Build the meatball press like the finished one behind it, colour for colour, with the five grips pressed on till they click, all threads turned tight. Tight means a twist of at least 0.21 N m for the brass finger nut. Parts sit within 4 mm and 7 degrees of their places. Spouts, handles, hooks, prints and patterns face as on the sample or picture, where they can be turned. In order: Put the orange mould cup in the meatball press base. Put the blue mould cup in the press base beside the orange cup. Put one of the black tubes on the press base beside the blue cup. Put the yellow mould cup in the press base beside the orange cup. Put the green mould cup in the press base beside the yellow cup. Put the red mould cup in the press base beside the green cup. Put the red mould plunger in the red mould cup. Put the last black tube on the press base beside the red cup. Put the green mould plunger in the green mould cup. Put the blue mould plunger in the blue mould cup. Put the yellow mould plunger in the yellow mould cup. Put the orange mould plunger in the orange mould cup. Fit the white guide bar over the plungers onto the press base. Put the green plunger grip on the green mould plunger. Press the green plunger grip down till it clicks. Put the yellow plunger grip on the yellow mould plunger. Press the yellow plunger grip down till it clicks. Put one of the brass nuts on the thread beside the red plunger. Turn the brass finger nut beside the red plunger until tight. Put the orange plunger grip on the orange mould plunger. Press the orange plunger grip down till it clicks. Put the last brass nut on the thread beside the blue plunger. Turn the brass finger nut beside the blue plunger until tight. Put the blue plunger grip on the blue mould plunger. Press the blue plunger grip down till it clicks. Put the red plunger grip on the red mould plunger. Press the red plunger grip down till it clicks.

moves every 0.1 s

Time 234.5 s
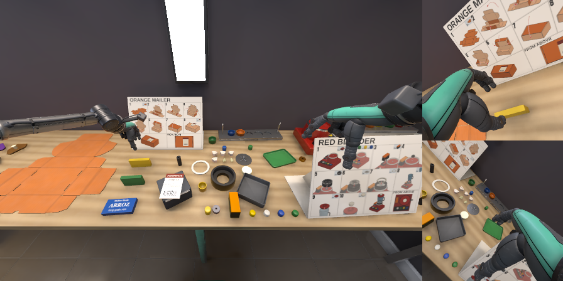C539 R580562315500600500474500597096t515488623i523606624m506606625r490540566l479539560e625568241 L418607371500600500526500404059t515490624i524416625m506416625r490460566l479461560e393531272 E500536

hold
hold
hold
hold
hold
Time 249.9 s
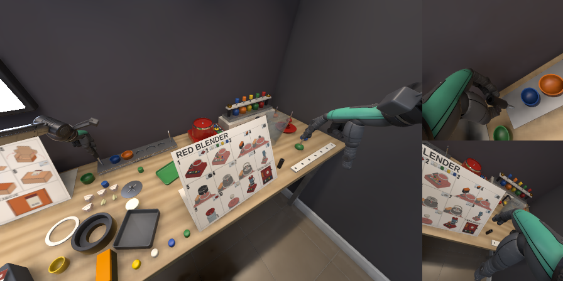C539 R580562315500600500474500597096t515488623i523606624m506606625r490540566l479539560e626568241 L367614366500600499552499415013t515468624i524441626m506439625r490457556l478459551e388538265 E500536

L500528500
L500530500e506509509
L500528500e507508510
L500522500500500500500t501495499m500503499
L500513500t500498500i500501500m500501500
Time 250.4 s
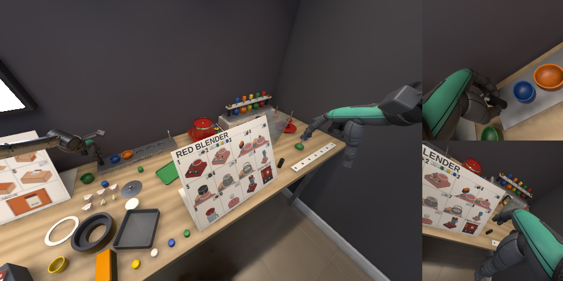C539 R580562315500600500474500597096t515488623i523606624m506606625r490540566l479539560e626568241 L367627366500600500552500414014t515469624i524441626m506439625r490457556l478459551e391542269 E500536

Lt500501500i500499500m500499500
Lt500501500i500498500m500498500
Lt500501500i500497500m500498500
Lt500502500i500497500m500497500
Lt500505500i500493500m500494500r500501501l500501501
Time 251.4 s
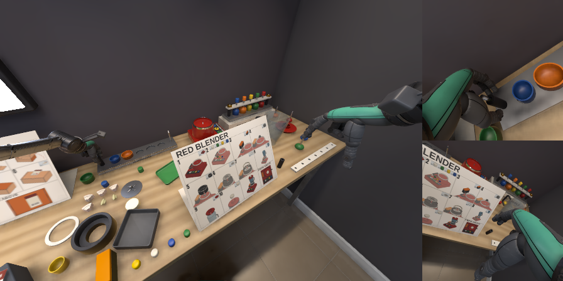C539 R580562315500600500474500597096t515488623i523606624m506606625r490540566l479539560e626568241 L367628366500600500552500414034t515478624i524428626m507429625r490459561l479461556e391542269 E500536

L500499500
L500491500l500500502
L500482499r500499501
L499474499r500499501
L499472499r500499501l500499501
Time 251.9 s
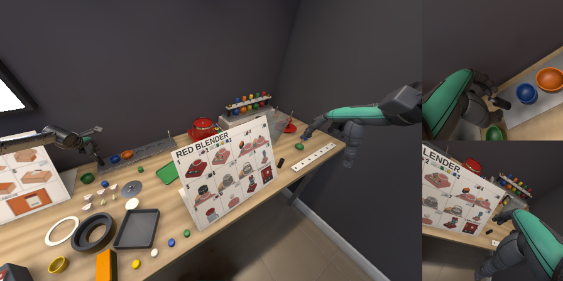C539 R580562315500600500474500597096t515488623i523606624m506606625r490540566l479539560e626568241 L367621366500600500552500415035t515478624i524428626m507429625r490460565l479462559e390540267 E500536

L500474500
L502479500
L509485500500502500500
L519487500500504500500
L532486499500506500500e496492494
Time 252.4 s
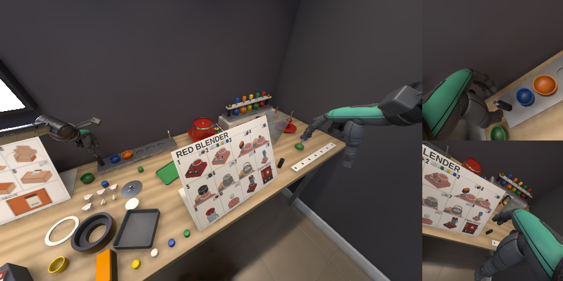C539 R580562315500600500474500597096t515488623i523606624m506606625r490540566l479539560e626568241 L371613366500600500550500413035t515478624i524428626m507429625r490460566l479461559e387537264 E500536

L541483499500508500500e497488494
L547485499500510500500
L550489499500510500500
L552496498499510500500
L552498499499511500500
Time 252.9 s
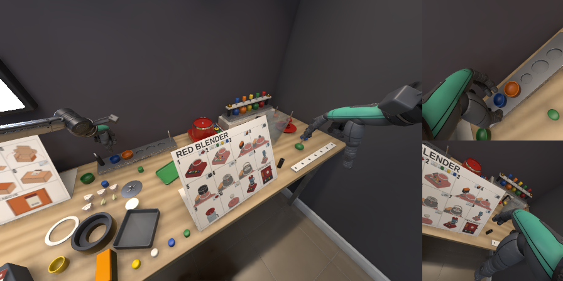C539 R580562315500600500474500597096t515488623i523606624m506606625r490540566l479539560e626568241 L396607365500600500534500406035t515478624i524428626m507429625r490460566l479461559e387533262 E500536

L552499499500511499500
L552500499500510499500e506497510
L550500498500510500500e507496511
L547499499500510500500e508494511
L536500499500508500500
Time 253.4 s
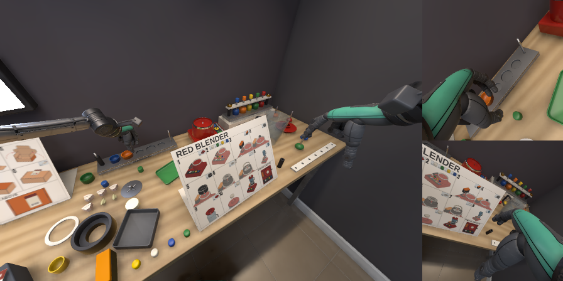C539 R580562315500600500474500597096t515488623i523606624m506606625r490540566l479539560e626568241 L421607365500600500517500401035t515478624i524428626m507429625r490460566l479461559e389532267 E500536

L526499500500505499500
L513501499
hold
hold
hold
B498501502
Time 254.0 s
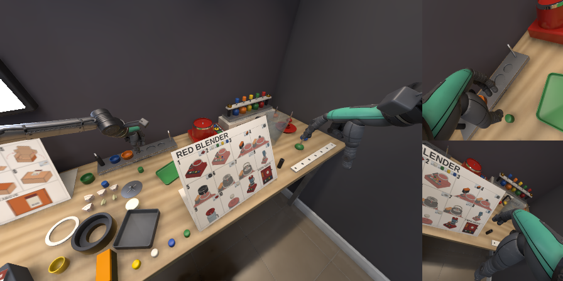C539 R580562315500600500474500597096t515488623i523606624m506606625r490540566l479539560e626568241 L426607365500600500514500401035t515478624i524428626m507429625r490460566l479461559e391531269 E500536

B494505509
B486510520
B478516532
B469520542
B463525550
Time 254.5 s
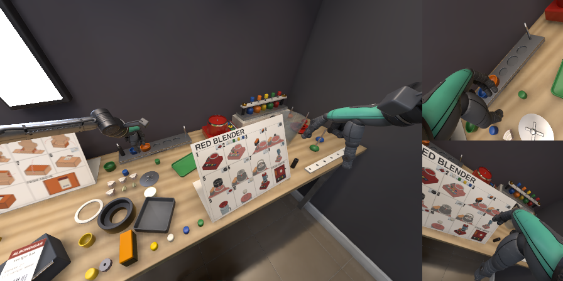C539 R580562315500600500474500597096t515488623i523606624m506606625r490540566l479539560e627568240 L425607364500600500514500401035t515478624i524428626m507429625r490460566l479461559e393531272 E500536

B458527556
B455530562
B452530566
B451531567
L500499499 B451531566
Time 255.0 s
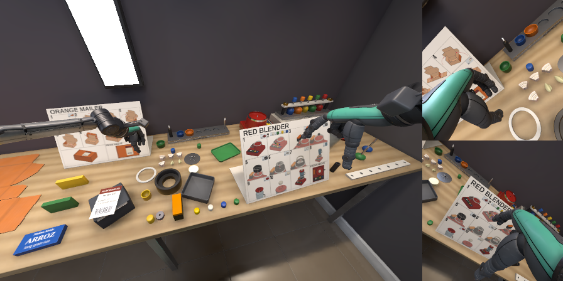C539 R580562315501600500474500597096t515488623i523606624m506606625r490540566l479539560e628568240 L425607365501600500514500401035t515478624i524428626m507429625r490460566l479461559e394531273 E500536

B453531563
B457528559
B462525552
B468521545
B475517535
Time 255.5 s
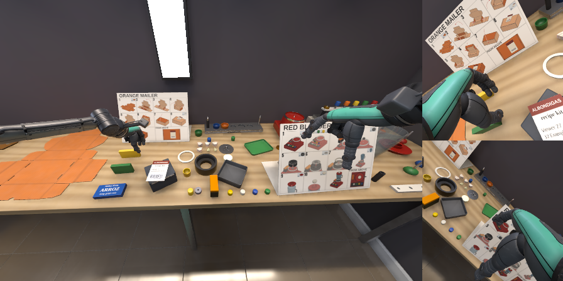C539 R580562315501600500474500597096t515488623i523606624m506606625r490540566l479539560e627568241 L426607365501600500514500401035t515478624i524428626m507429625r490460566l479461559e393532272 E500536

B483512525
B491507513
hold
hold
hold
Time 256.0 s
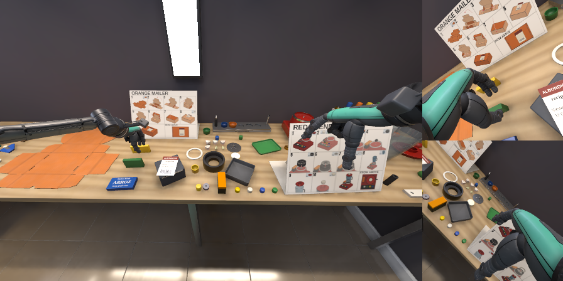C539 R580562315501600500474500597096t515488623i523606624m506606625r490540566l479539560e626568241 L426607365501600500514500401035t515478624i524428626m507429625r490460566l479461559e391532269 E500536

hold
hold
hold
hold
hold
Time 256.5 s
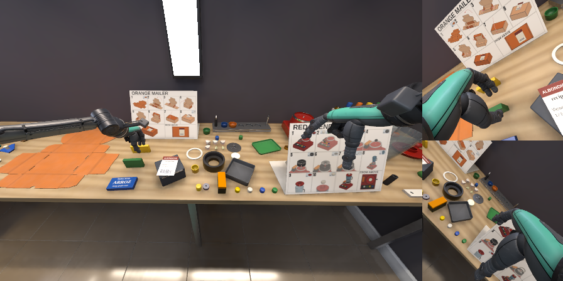C539 R580562315500600500474500597096t515488623i523606624m506606625r490540566l479539560e626568241 L425607365501600500514500401035t515478624i524428626m507429625r490460566l479461559e391532269 E500536

L502500500m500499500
L511500499500502500500t500506500i500494500m500494500
L522499498500505500500t500508500i500492500m500491500
L537499498500508500500m500493500
L547499497500509500500
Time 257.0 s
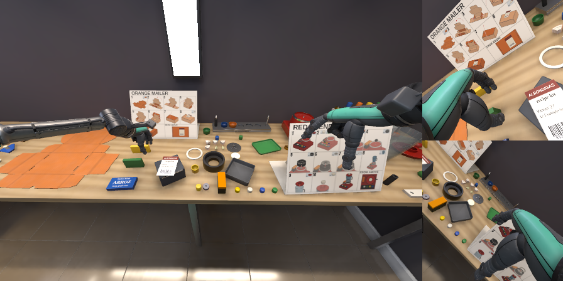C539 R580562315500600500474500597096t515488623i523606624m506606625r490540566l479539560e626568241 L436607364501600500507500400050t514485624i524421626m507420625r490460566l479461559e393532271 E500536

L553500497500510500500e515496517
L554500497500511500500e518494519
L555500497500511500500
L555501496500511500500
L555500496500511500500
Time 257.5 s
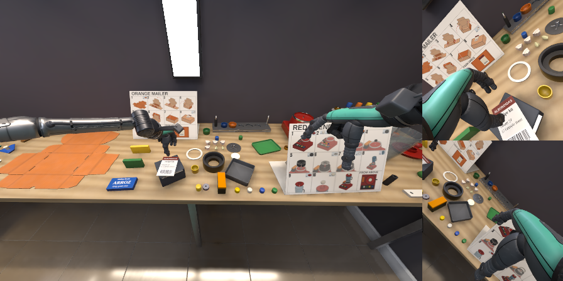C539 R580562315500600500474500597096t515488623i523606624m506606625r490540566l479539560e626568241 L463608363500600500488500401051t515486624i524421626m507420625r490460566l479461559e402531280 E500536

L554500497500511500500e525499520
L551507497500511500500e527501520
L546515497500510500500e526506518
L531529498e521513514
L514539499
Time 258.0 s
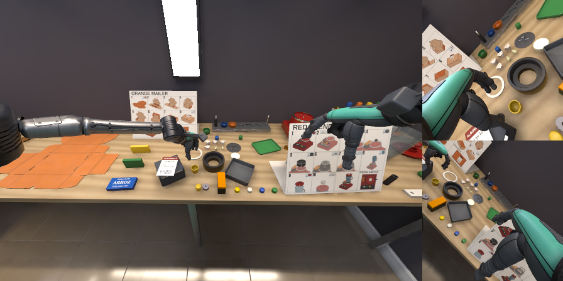C539 R580562315500600500474500597096t515488623i523606624m506606625r490540566l479539560e625568241 L484615361499600499474499403051t515486624i524420626m507420625r490460566l479461559e414533289 E500536

L502539499501501500500
L499528500
L499514500
hold
hold
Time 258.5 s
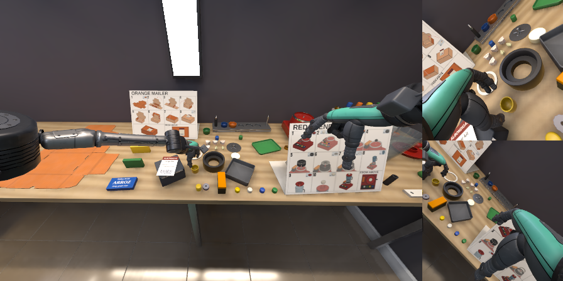C539 R580562315500600500474500597096t515488623i523606624m506606625r490540566l479539560e626568241 L484625361500600500473500404051t515486624i524420626m507420625r490460566l479461559e416539291 E500536

hold
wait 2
L501510502
L502521503
L503529502499499499500e510515504
L502527502e509514503
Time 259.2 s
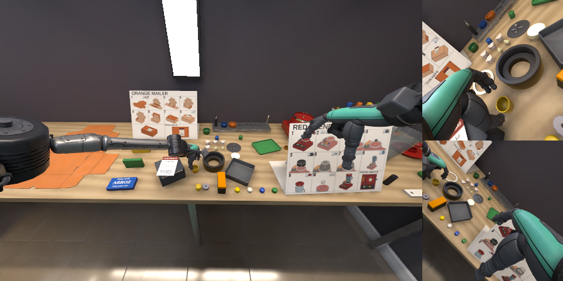C539 R580562315500600500474500597096t515488623i523606624m506606625r490540566l479539560e626568241 L485631362500600500473500404051t515486624i524420626m507420625r490460566l479461559e419543292 E500536

L501525501e508513502
L499520500t500496500i500503500m500503500
L499512499t500494500i500505500m500505500
L500505498i500505500m500505500
L500500499t501497500i500502500m500501500
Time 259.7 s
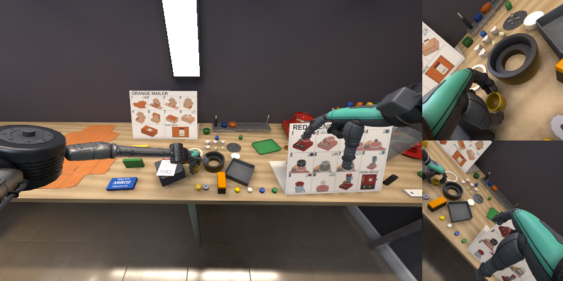C539 R580562315500600500474500597096t515488623i523606624m506606625r490540566l479539560e626568241 L485641362500600499474500404042t515481624i524425626m507424625r490460566l479461559e421548292 E500536

Lt501493499i500504499m500503499r500500498l500500498
Lt501500500i500501500m500501500r500500501l501500500
Lt500499500i500503500m500502500r500500501l500500501
Lt500497500i500504500m500504500l500500501
Li500505500m500505500
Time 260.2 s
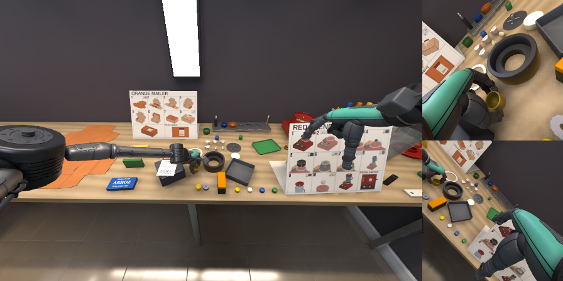C539 R580562315500600500474500597096t515488623i523606624m506606625r490540566l479539560e626568241 L485641362500600500474500404035t515478624i524429625m507427625r490460566l479461560e421548292 E500536

Lt500496500i500505500m500504500
Lt500499500i500501500m499500500
Lt500494499i499502499m500501499r500500499l500500499
Lt501489498i499504499m500503499r500500497l501500497
Lt501488498i499505499m500505499
L500499500i499507499m500506499r500500497l501499497
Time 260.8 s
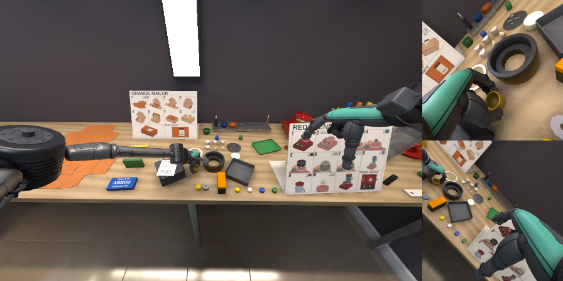C539 R580562315500600500474500597096t515488623i523606624m506606625r490540566l479539560e626568241 L485641362500600500474500404031t515476624i524430625m506429625r490460564l479461557e421548292 E500536

L500493500r500500497
L500486500t500489497l500500498
L500477500r500500497l500500498
L500473499
L500472500r500500497l500499498e493483498
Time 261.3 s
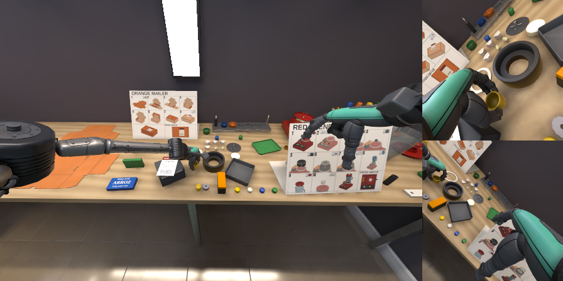C539 R580562315500600500474500597096t515488623i523606624m506606625r490540566l479539560e626568241 L485634362500600500474500403031t515476624i524431626m506430625r491460560l479460554e419544292 E500536

L500477499e496485499
L500487500
L500494500r499499498l500499498
hold
hold
Lt502488498r500498499
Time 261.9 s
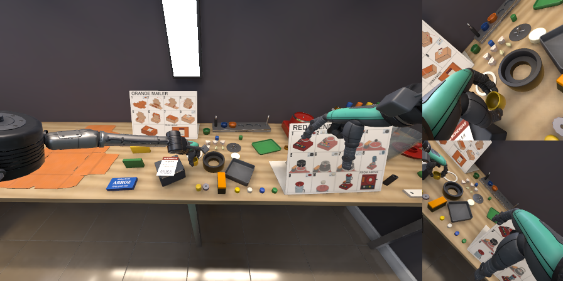C539 R580562315500600500474500597096t515488623i523606624m506606625r490540566l479539560e626568241 L485627362500600500474500403031t515476624i524431626m506430625r490459556l478459551e418540291 E500536

L497495502
L493487505500499500500
L488475509500497500500
L483465512500496500500
L477462515500495500500e490481494
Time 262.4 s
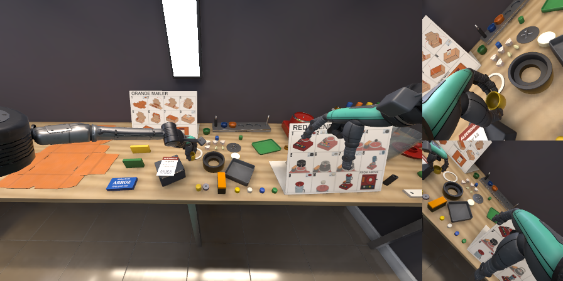C539 R580562315500600500474500597096t515488623i523606624m506606625r490540566l479539560e626568241 L481618365500600500477500403031t516476624i524431626m506430625r490457556l478458551e415536290 E500536

L472463519500494500500e491483494
L467473524500492500500e493490495
L462486528500491500500e497497498
L459497530500490501500e500503500
L460500529500491501500e502504501
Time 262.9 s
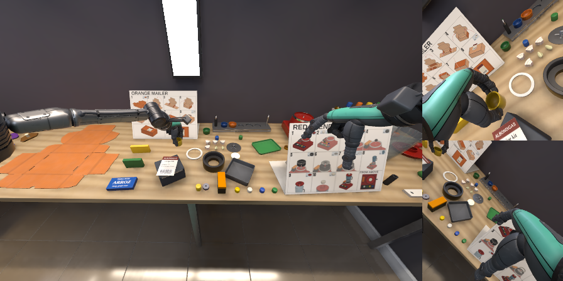C539 R580562315500600500474500597096t515488623i523606624m506606625r490540566l479539560e626568241 L464607377500600500490500400030t516476624i524431626m506430625r490457556l478458551e412532288 E500536

L466500525500492500500
L474500519501494500500
L484500511501496500500
L493500504
hold
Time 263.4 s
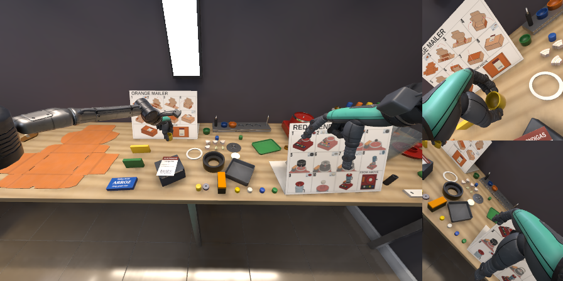C539 R580562315500600500474500597096t515488623i523606624m506606625r490540566l479539560e626568241 L452608385500600500499500400030t516476624i524431626m506430625r490457556l478458551e413534289 E500536

hold
hold
L500499500t500489497 B503497496
B508492488
B515485478
B521479470
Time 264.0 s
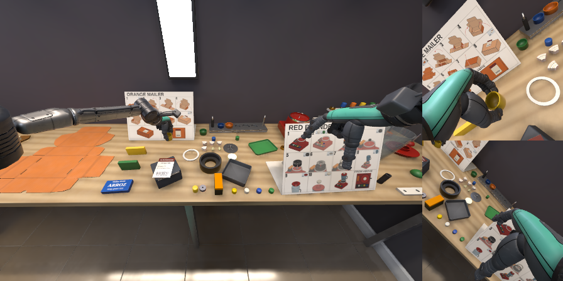C539 R580562315501600500474500597096t515488623i523606624m506606625r490540566l479539560e627568242 L453607386501600501499501400031t515476624i524431626m506430625r490457556l478458551e414534290 E500536

B527474462
B532469455
B535465449
B538461444
B540459441
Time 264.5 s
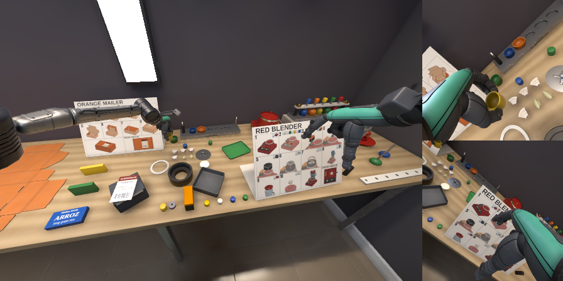C539 R580562315501600500474500597096t515488623i523606624m506606625r490540566l479539560e626568241 L452608385500600500499500400031t515476624i524431626m506430625r490457556l478458551e414534289 E500536

B541458439
B541458440
B540459441
B538461444
B535464448
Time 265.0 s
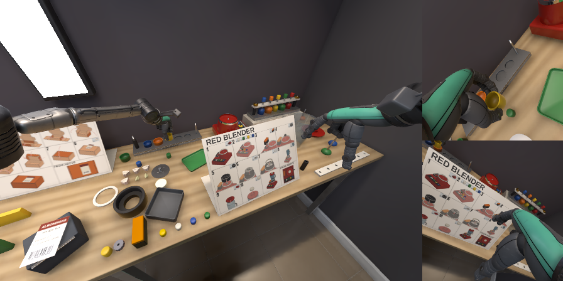C539 R580562315500600500474500597096t515488623i523606624m506606625r490540566l479539560e626568240 L452608385500600500499500400031t515476624i524431626m506430625r490457556l478458551e413534288 E500536

B531468454
B527473461
B522479469
B516485477
B509491486
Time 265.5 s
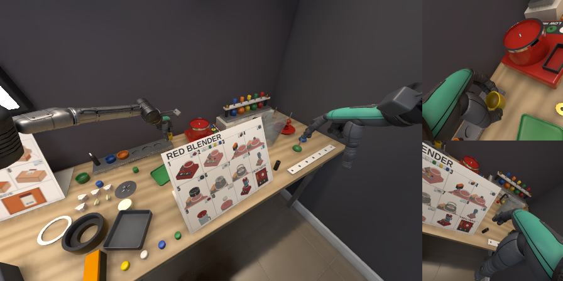C539 R579562315500600500474500597096t515488623i523606624m506606625r490540566l479539560e626568240 L452608385500600500499500400031t515476624i524431626m506430625r490457556l478458551e413534290 E500536

hold
hold
hold
hold
hold
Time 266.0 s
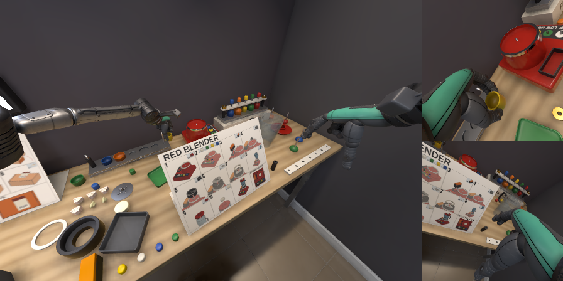C539 R580562315501600500474500597096t515488623i523606624m506606625r490540566l479539560e626568241 L452607385500600500499500400031t515476624i524431626m506430625r490457556l478458551e413534289 E500536

hold
hold
hold
hold
L490503500500497500500
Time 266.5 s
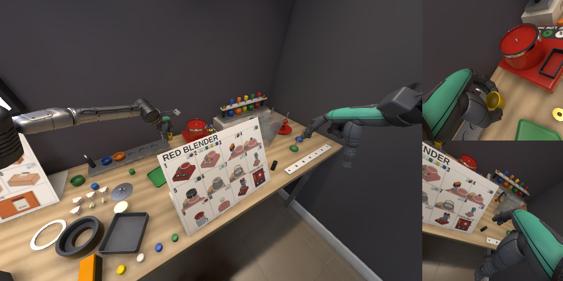C539 R580562315500600500474500597096t515488623i523606624m506606625r490540566l479539560e626568241 L452607385500600500499500400031t515476624i524431626m506430625r490457556l478458551e413534289 E500536

L480508500500494500500
L466513500500491500500
L458515501500489500500
L451517501500487500500e491506494
L451518501500486500500t502489498m500506498
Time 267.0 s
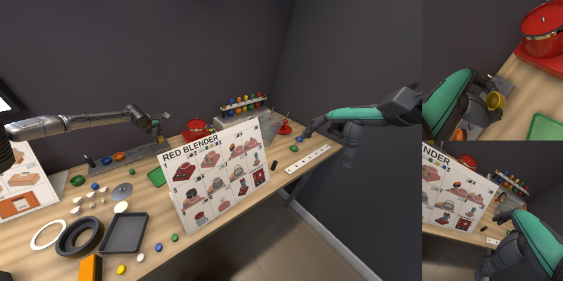C539 R580562315500600500474500597096t515488623i523606624m506606625r490540566l479539560e626568241 L436614386500600500515500401031t515476624i524431626m506430625r490457556l478458551e409537287 E500536

L451518501500486500500
L451519501500486500500
L450519500500486500500
L451518500500486500500
L453517501500487500500e504510502
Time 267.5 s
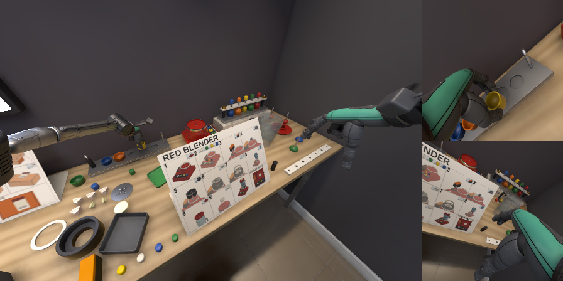C539 R580562315500600500474500597096t515488623i523606624m506606625r490540566l479539560e626568241 L414622386501600500536500407031t516476624i524431626m506430625r490457556l478458551e407543285 E500536

L457516501500488501500
L466512501500490501500
L476509500500493500500
L488504500
L495501500
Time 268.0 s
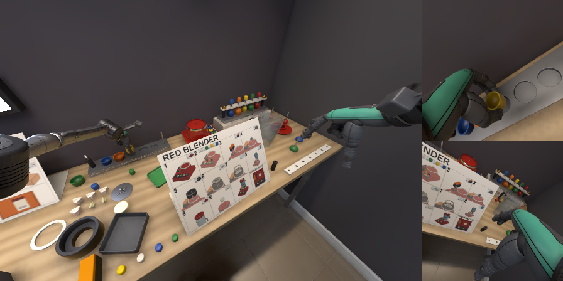C539 R580562315500600500474500597096t515488623i523606624m506606625r490540566l479539560e626568241 L396629386501600500551499414031t516476624i524431626m506430625r490457556l478458551e409548286 E500536

L500499500501500501500
L500500500
hold
Lt500489498i500506498
L500502500
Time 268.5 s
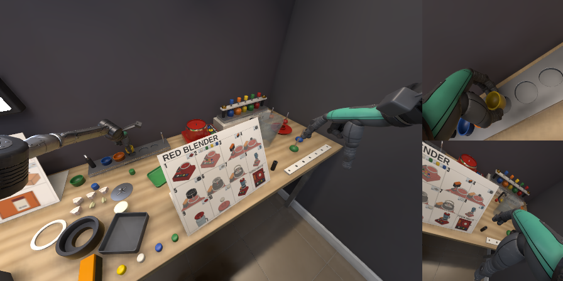C539 R580562315500600500474500597096t515488623i523606624m506606625r490540566l479539560e626568241 L396629386500600501551501414031t516476624i524431626m506431625r490457556l478458551e409548286 E500536

L500507500
L500511500
L500511500500499499500
L500508500
L500504500500500500500
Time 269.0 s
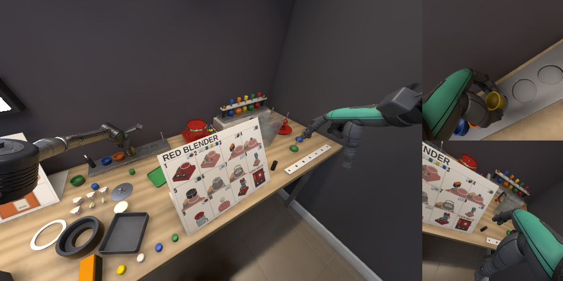C539 R580562315500600500474500597096t515488623i523606624m506606625r490540566l479539560e626568241 L396633386501600500552500415030t515477624i524431625m507431625r490457556l478458551e411551287 E500536

hold
hold
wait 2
L500501500
L500503500
L500505500
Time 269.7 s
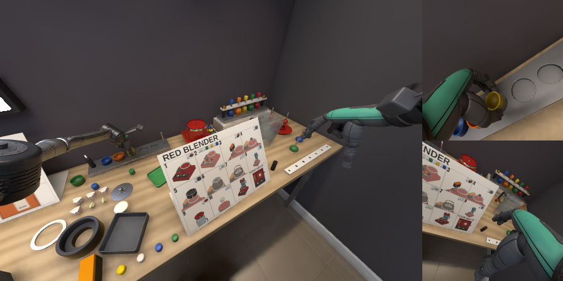C539 R580562315500600500474500597096t515488623i523606624m506606625r490540566l479539560e626568241 L396634386500600500552500414030t515477624i524431625m507431625r490457556l478458551e412552287 E500536

L500506499
L501506499
hold
hold
hold
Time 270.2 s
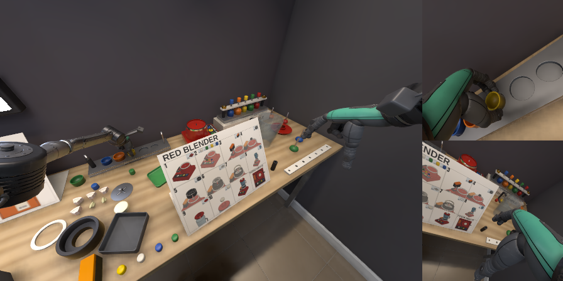C539 R580562315500600500474500597096t515488623i523606624m506606625r490540566l479539560e626568241 L396636386500600500552500414030t515476624i524431625m507431625r490457556l478458551e413553287 E500536

L500501500499500500500t501491498i499504499m500504498
Lt500497500i500501500m500501500
Lt500501500i500499500m500499500
Lt500502500i500499500m500499500
Lt500502500i500498500m500498500
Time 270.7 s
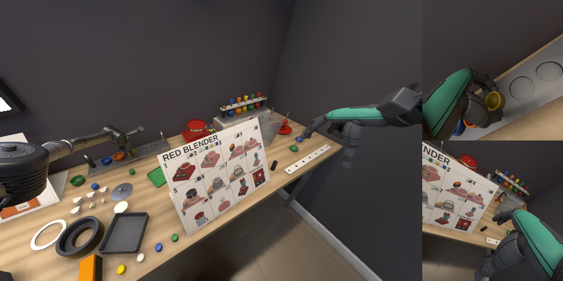C539 R580562315500600500474500597096t515488623i523606624m506606625r490540566l479539560e626568241 L396636386500600499552499414033t515478624i524430625m507429625r490457556l478458551e413553288 E500536

Lt500503500i500498500m500498500
Lt500506500i500495500m500494500r500501501l500501501
Lt500511500i500492500m500490500r500503503
Lt500511500m500490500r500502506l500501504
Lt500508500i499495500m500492500
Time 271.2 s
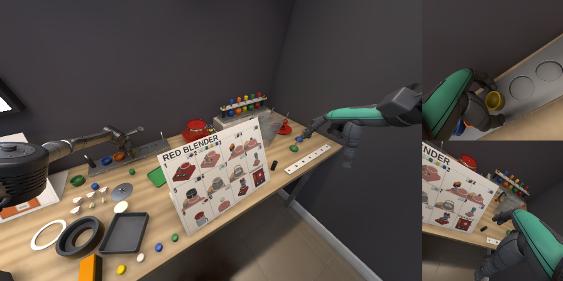C539 R580562315500600500474500597096t515488623i523606624m506606625r490540566l479539560e626568241 L396636386500600500552500414053t515488624i524421625m507419625r490460560l478460553e413553288 E500536

Lt500502500i499497500r500500503l501501506
Lt500498500r500500502
L499499500t500497500m499498500r500500504l501501504
L499492500t501492500i500503500m500502500r500500503l500500501
L500485501t501489499i500506500m500505500r500499499l500499498
